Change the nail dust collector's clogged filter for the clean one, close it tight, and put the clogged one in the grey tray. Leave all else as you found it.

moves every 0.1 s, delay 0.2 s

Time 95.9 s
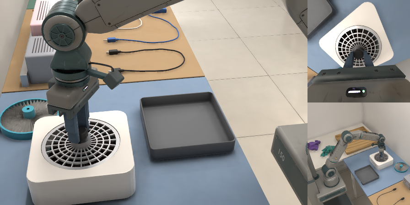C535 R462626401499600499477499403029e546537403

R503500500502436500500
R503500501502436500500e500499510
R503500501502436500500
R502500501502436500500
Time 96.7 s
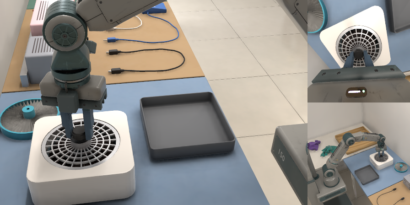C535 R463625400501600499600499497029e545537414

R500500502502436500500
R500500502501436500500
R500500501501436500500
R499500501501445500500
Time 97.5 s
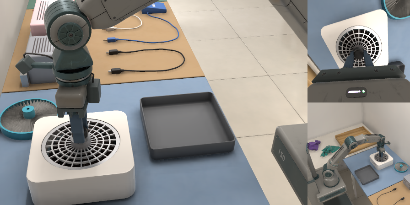C535 R463625401501600499499501600029e544539425

hold
hold
hold
R500500500500502500500
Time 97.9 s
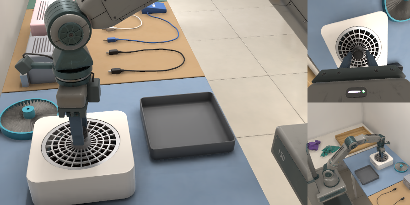C535 R463625401500600499497501600044e544539425

R500500500500521500500
R500500500500544500500
R500500499499560500500
R500499499499564500500
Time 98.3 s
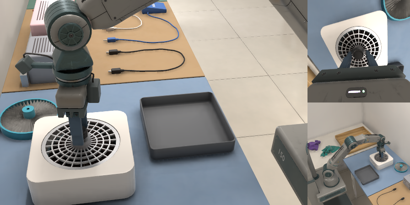C535 R463625401500600500507500600044e544539424

R500499500499565500500
R500500500499565500500
R500500500499565500500
R501500500499565500500
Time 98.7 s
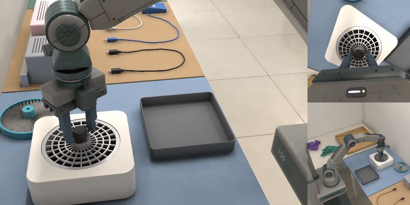C535 R463625401500600500580500560044e545537418

R501499500500564500500
R500500500500564500500
R499500500499564500500
R500500500499565500500
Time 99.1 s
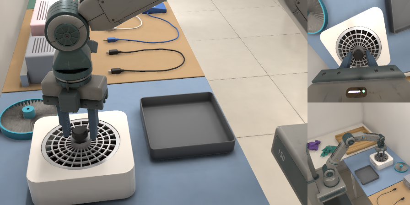C535 R463625401500600500597500475044e546536413

R501500500499565500500
R500500499499565500500
R500500500499564500500e501502481
R500500500499564500500
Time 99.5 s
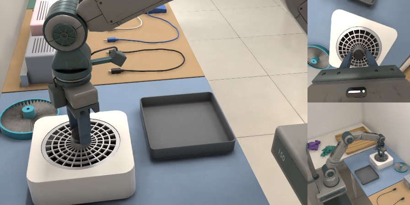C535 R463625401500600500541500409044e546537407

R501500500500565500500
R500500500499565500500
R500500500499565500500
R500500500499564500500
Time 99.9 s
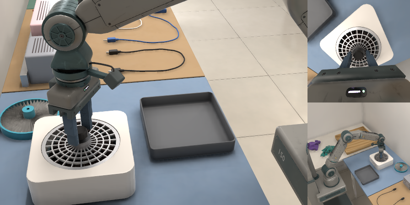C535 R463625401500600500454500411044e547537400

R500500500500564500500
R500500500499565500500
R500500499499565500500
R500500500499565500500
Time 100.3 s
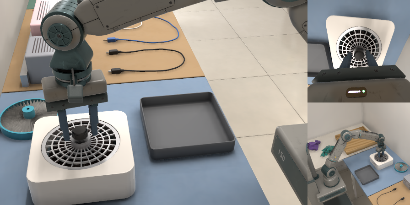C535 R463625401500600500402500480044e547539394

R500500500500564500500
R501500500500564500500
R501500500500565500500
R500500500499563501500
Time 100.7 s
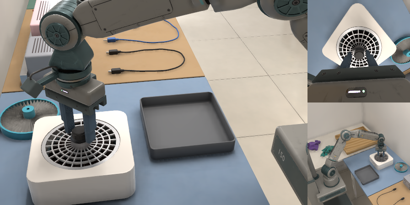C535 R463625401500600500424500565044e546541387

R500501500499544500500
R500500500500521500500
hold
hold
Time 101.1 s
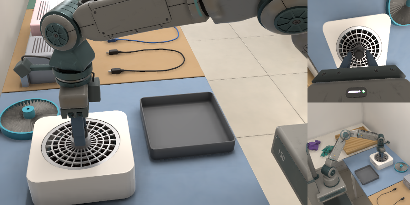C535 R463625401500600499494501600044e546544381

hold
R500500501500499500460
R500500500500499500460
R500500500500500500467
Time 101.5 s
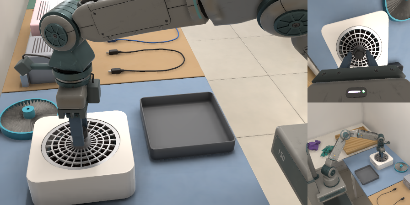C535 R463625401500600500498500600044e546545381

hold
R500500499500491500500
R500500499500468500500
R500500500500446500500e501493512
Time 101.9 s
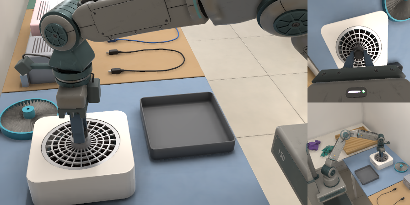C535 R463625401500600500498500600029e546545381

R500500499501436500500
R500500499501435500500
R500500499501435500500
R501500499501435500500
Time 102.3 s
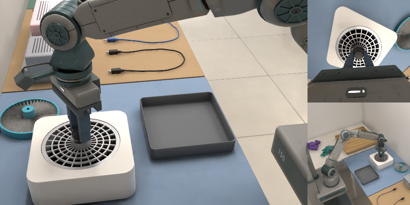C535 R463625401500600500433500574029e546542385

R501500499501435500500
R501500499501435500500
R501500498501434500500
R502500498501434500500
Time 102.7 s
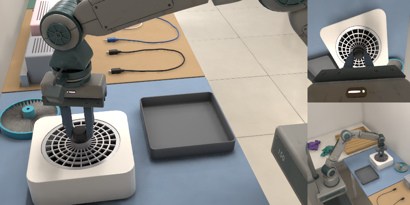C535 R463625401500600500400500494029e546539392

R502500498501435500500
R502500499501435500500
R503500499501435500500
R503500499502435499500
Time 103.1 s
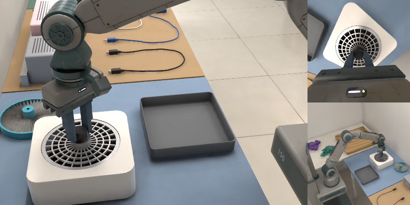C535 R462625401500600499452499412029e546537400

R503500499502435499500
R503500500502434499500
R503499500502435499500
R503500500502435500500
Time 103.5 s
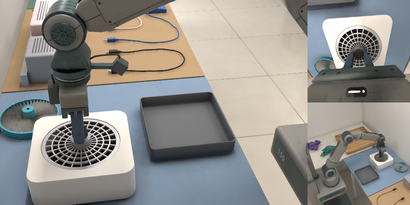C535 R462625401500600499539499408029e546537407

R503500500502435500500
R503500501502435500500
R503500501502435500500
R502500501502435500500
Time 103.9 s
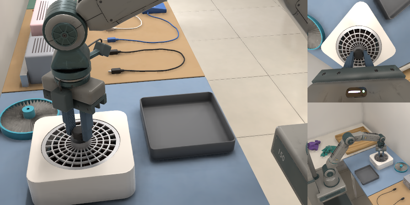C535 R463625401500600499593499463029e546537411

R502500501502435500500
R502500501502435500500
R502500501501435500500
R501500501501435500500e499502512
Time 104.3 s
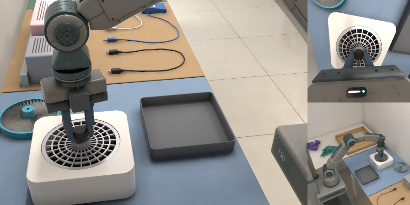C535 R463625401500600499587500549029e545537417

R501500501501435500500
R501500500501444500500
R501500500501467500500
hold
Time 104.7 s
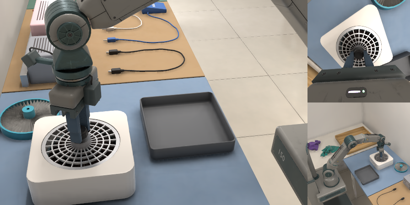C535 R463625401500600499516501599029e544538423

hold
R501500500501500500515
hold
hold
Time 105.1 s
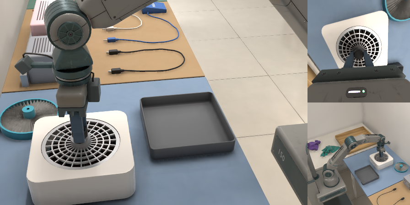C535 R463625401500600499498501600029e544539425

hold
R500500501501502500500
R500500500500520500500
R500500500500544500500
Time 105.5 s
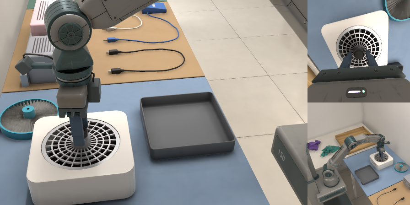C535 R463625401500600499498501600044e544539425

R500499500499560501500
R499499500499565501500
R500499500499565500500
R500500500499565500500
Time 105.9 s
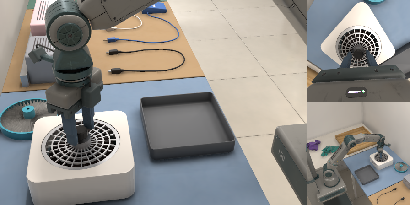C535 R463625401500600500564501576044e545537420

R500500500500564500500
R500500500499565500500
R500500499499565500500
R500500500499565500500
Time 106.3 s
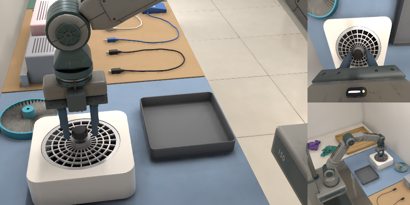C535 R463625401500600500600500509044e546537415

R500499500499564500500
R500500500499564500500
R500500500499565500500
R500500500499565500500
